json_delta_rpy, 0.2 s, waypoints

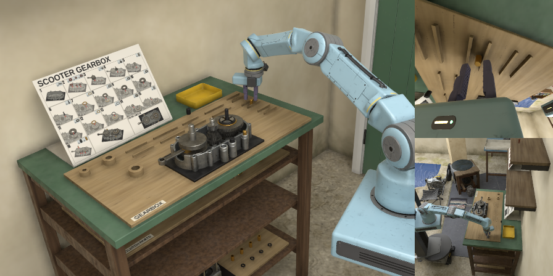R 676 -343 47, 2 0 -100, -97 -24 -2, 25. Camera -102 1148 847, 48 -72 -50, -85 -52 -8

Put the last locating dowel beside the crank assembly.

{"arm": {"position": {"x": 4.9, "y": 1.5, "z": -9.0}, "rotation": {"roll": 0.0, "pitch": -0.1, "yaw": 0.1}}}
